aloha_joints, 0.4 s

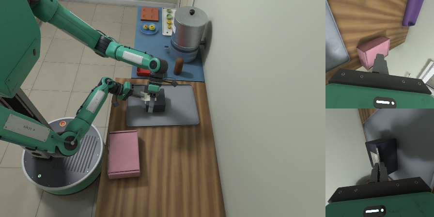R joints 36 -2 -87 78 -26 -69 -4, 554 186 90, 87 18 -47, -46 -10 -88, 3. L joints 37 16 -32 84 73 -83 32, 627 25 214, -3 -74 -68, -3 -68 74, 0. Torso joints 763. Base. Camera 673 -495 1043, 1 55 -84, 99 12 9
[0.639, 0.277, -0.564, 1.463, 1.269, -1.440, 0.557, 0.00, 0.636, -0.040, -1.519, 1.364, -0.457, -1.212, -0.070, 0.03, 0.763, 0.000, 0.000, 0.000]

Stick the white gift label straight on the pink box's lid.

[0.639, 0.277, -0.564, 1.464, 1.269, -1.440, 0.558, 0.00, 0.635, -0.037, -1.519, 1.373, -0.456, -1.216, -0.073, 0.00, 0.763, 0.000, 0.000, 0.000]
